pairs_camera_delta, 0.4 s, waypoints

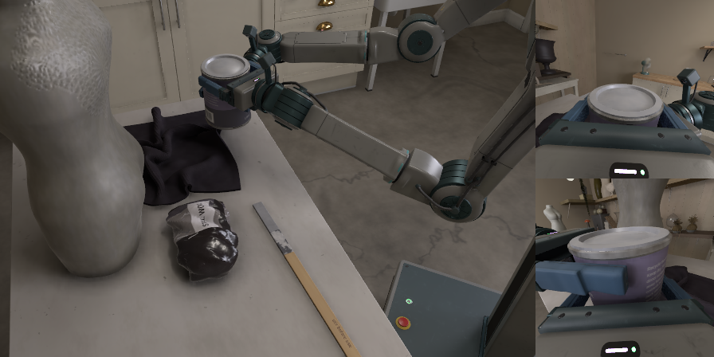R -97 -184 1110, -48 70 -52, -87 -33 36, 110. L -99 -237 1080, -72 -47 52, 70 -48 53, 104. Camera 756, 1 -74 -67

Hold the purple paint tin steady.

R: position x=+1 y=-1 z=-1 rotation rx=+0.0 ry=+0.0 rz=-0.1 grip=-22 | L: position x=+1 y=-2 z=-1 rotation rx=+0.1 ry=-0.1 rz=+0.1 grip=-16
